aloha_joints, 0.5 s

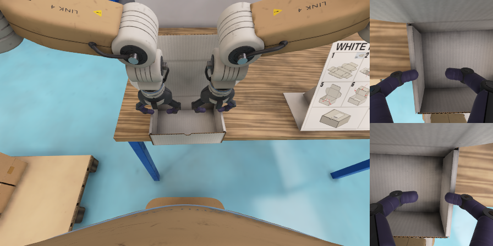R joints 108 2 -117 94 -63 2 -91, 429 -90 83, 21 0 -98, 4 -100 1, 40, tips 0 -28 130, 0 28 131. L joints 105 2 -112 93 -68 1 -88, 421 83 84, 20 1 -98, 3 -100 0, 40, tips 0 29 130, 0 -27 130. Torso joints 481. Base. Head 0 57. Camera 93 0 536, 54 0 -84, 0 -100 0
[1.834, 0.033, -1.960, 1.617, -1.192, 0.016, -1.529, 0.31, 0.000, 0.029, 0.130, 0.000, -0.027, 0.130, 1.878, 0.042, -2.036, 1.633, -1.105, 0.038, -1.596, 0.31, 0.000, -0.028, 0.130, 0.000, 0.028, 0.131, 0.481, 0.000, 0.000, 0.000, 0.001, 1.002]

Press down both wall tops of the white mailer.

[1.831, 0.034, -1.961, 1.617, -1.188, 0.010, -1.531, 0.32, 0.000, 0.029, 0.130, 0.000, -0.029, 0.132, 1.875, 0.044, -2.036, 1.633, -1.103, 0.034, -1.599, 0.32, 0.000, -0.028, 0.130, 0.000, 0.029, 0.132, 0.481, 0.000, 0.000, 0.000, 0.002, 1.001]
